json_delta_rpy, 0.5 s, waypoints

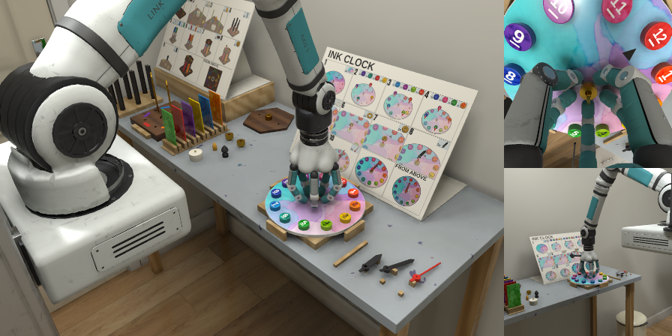R 561 62 42, 0 -1 -100, -14 -99 1, 31, tips 0 -24 146, 22 -7 147, 14 19 146, -14 19 147, -22 -7 147. Base. Camera -62 -584 721, 48 68 -55, 79 -61 -7

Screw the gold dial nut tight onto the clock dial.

{"arm": {"position": {"x": 0.5, "y": -0.7, "z": 0.1}, "rotation": {"roll": 0.2, "pitch": 0.0, "yaw": 59.6}, "thumb": {"thumb_x": 0.0, "thumb_y": 0.1, "thumb_z": 0.0}, "index": {"index_x": -0.1, "index_y": 0.0, "index_z": 0.0}, "middle": {"middle_x": -0.5, "middle_y": 0.7, "middle_z": 0.0}, "ring": {"ring_x": 0.1, "ring_y": -0.1, "ring_z": 0.0}, "little": {"little_x": 0.0, "little_y": -0.1, "little_z": -0.4}}}
